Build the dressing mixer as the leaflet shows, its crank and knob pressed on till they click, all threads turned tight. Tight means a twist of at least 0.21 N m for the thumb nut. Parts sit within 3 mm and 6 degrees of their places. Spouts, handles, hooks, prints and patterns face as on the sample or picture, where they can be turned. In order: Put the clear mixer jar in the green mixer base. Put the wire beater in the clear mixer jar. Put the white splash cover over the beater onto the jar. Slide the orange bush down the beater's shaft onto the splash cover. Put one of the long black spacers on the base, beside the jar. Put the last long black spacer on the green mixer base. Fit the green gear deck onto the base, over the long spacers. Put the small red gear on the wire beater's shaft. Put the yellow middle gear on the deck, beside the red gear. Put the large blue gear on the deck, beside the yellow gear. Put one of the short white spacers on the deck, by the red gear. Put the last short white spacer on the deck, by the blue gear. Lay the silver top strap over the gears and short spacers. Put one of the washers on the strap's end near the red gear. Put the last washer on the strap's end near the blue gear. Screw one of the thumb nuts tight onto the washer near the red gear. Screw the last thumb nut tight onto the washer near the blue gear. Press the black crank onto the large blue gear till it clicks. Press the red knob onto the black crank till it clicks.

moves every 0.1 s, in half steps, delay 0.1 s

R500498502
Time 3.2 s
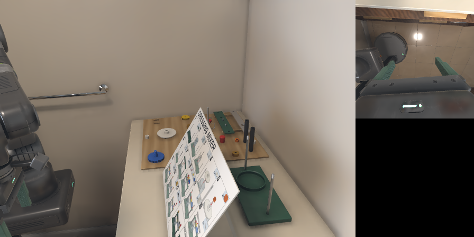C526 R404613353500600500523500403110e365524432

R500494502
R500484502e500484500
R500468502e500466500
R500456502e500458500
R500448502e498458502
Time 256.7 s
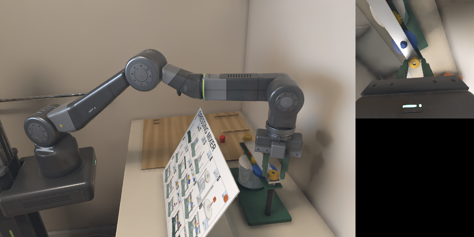C526 R557620394500600500597500477034e472552431

R498498502500392500500
R496498501500392500500
R496498501500392500500
R498496502500398498489
R498496502500432498500
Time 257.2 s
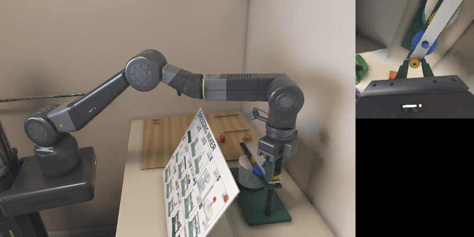C526 R557620394500600500570500572034e472552431

R496498501500478500500
R498498502500538500500
R498498502500586500500
R498498502500604500500
R498498502500608500500
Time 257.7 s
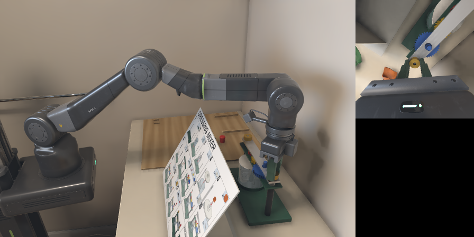C526 R556620394500600500571500570027e472551431

R498498502500610500494
R498498502500610500500
R498498502500608500500
R498498502500608500500
R498498502500608500500
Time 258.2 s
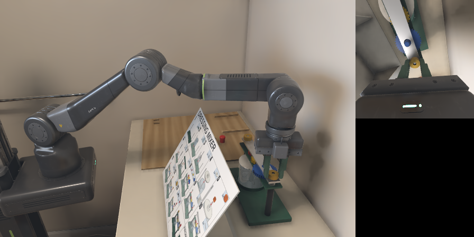C526 R556620394500600500593500464027e472551431

R498498502500608500500
R498498502500608500500
R498498502500608500500
R498498502500608500500
R498498502500610500500
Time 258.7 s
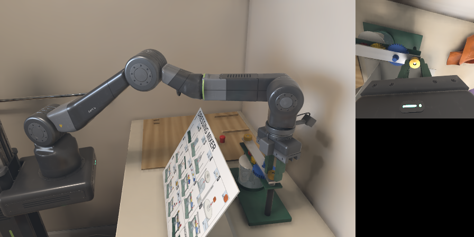C526 R556621394500600500527500404027e472551431

R498498502500610500500
R498498502500608500500
R498498502500608500500
R498498502500608500500
R498498502500608500500
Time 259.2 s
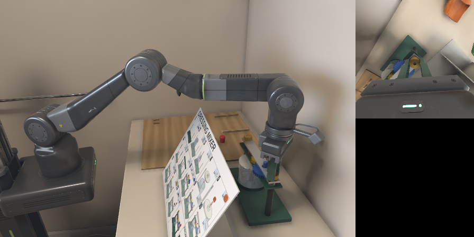C526 R556621394500600500424500435027e472552431

R498498502500608500500
R498498502500608500500
R498498502500610500500
R498498502500610500500
R498498502500608500500
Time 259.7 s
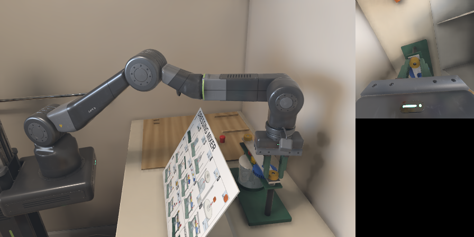C526 R556621394500600500403500522027e472551431

R498498502500608500500
R498498502500608500500
R498498502500608500500
R498498502500602500510
R498498502500568500507
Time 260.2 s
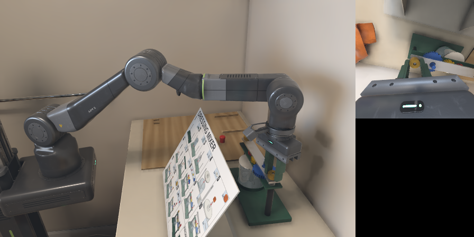C526 R556621394500600500479500598027e472551431

R498498502500530500500
hold
hold
hold
hold
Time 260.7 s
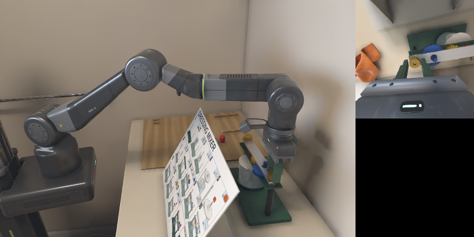C526 R557621394500600500501500600034e472551431

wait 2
R498498502500454500500
R498498502500408500500
R498498502500394500500
R498496502500392500500
R496498501500392500500
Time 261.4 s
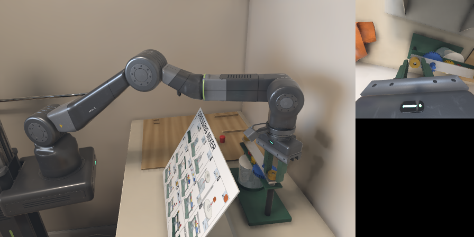C526 R557621394500600500449500586034e472552431

R496498501500392500500
R498498502500392498500
R498498502500392498500
R498496502500392500500
R498496502498392500500
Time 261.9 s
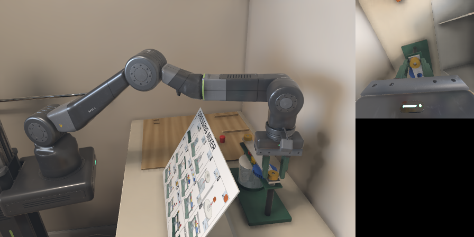C526 R557621394500600500401500490034e472551431

R498498502498392500500
R495498503500392500500
R496498501500392500500
R498498502500392500500
R498498502500392500500
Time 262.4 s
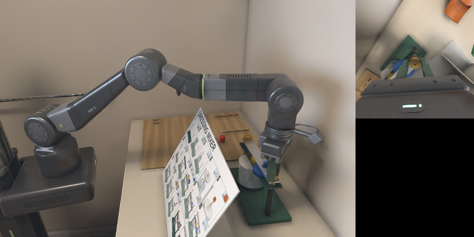C526 R557621394500600500449500414034e472551431

R498498502500392500500
R496498501498392500500
R498498502498392500500
R498496502500390500500
R498498502500390500500
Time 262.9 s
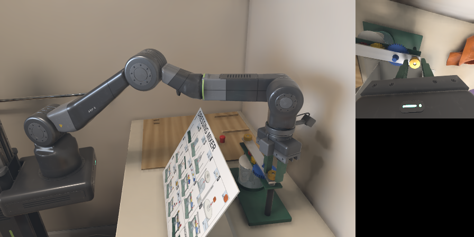C526 R557621394500600500548500412034e472551431

R496498501500392500500
R498498502500392500500
R498498502500392500500
R498498502500392498500
R498496502500392498500
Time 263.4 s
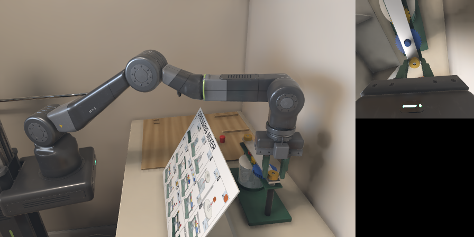C526 R557621394500600500600500497034e472552431

R496496501498392500500
R498498502498392500500
R497498504500398500489
R496498501500434500500
R498498502500480500500
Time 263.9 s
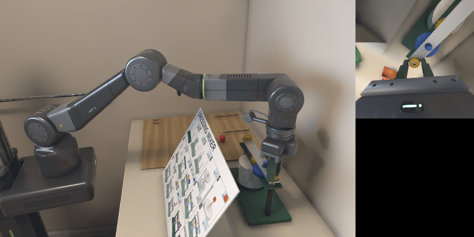C526 R557621394500600500556500583034e472552431

R498498502500538500500
R498498502500584500500
R498498502500604500500
R498498502500608500500
R498498502500608500494
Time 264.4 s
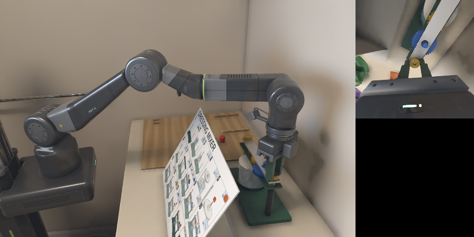C526 R557621394500600500585500553027e472552431

R498498502500608500500
R498498502500610500500
R498498502500610500500
R498498502500608500500
R498498502500608500500
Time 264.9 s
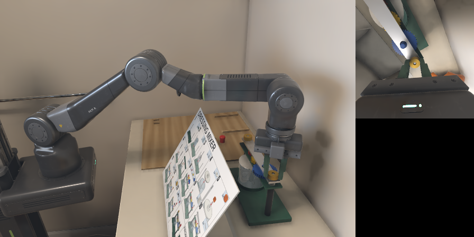C526 R556621394500600500584500445027e472551431

R500498502500608500500
R500498502500608500500
R500498502500608500500
R500498502500608500500
R500498502500610500500
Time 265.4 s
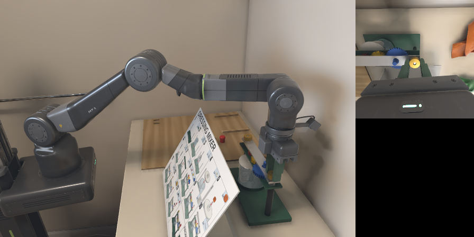C526 R556621394500600500496500400027e472552431

R500498502500610500500
R500498502500608500500
R500498502498608500500
R498498502498608500500
R498498502498608500500
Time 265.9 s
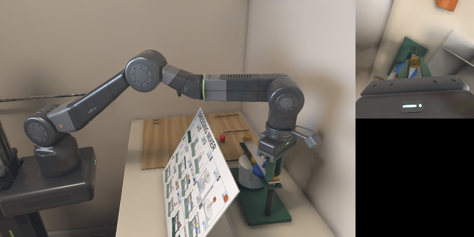C526 R556621394499600500417500444027e472552431

R498498502500608500500
R498498502500608500500
R498498502500610500500
R498498502500610500500
R498498502500608500500
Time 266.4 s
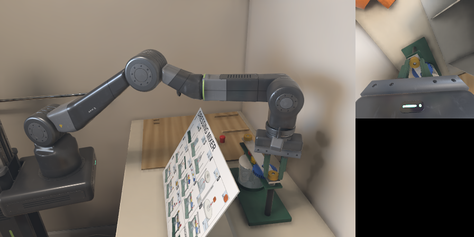C526 R557621394500600500410500543027e472552431

R498498502500608500500
R498498502500608500500
R498498502500602500510
R498498502500568500507
R498498502500530500500
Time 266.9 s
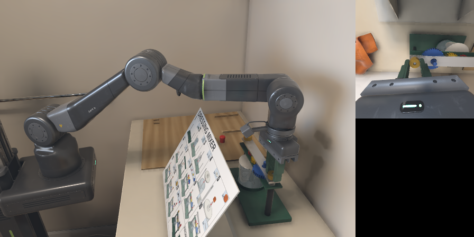C526 R557621394500600500495500600027e472551431

hold
hold
hold
hold
hold
R496498501498454500500
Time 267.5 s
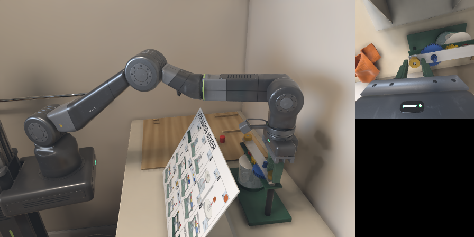C526 R557621394500600500502500600034e472551431

R496498501498408500500
R498498502500394500500
R498498502500392500500
R498498502500390500500
R498496502500392500500
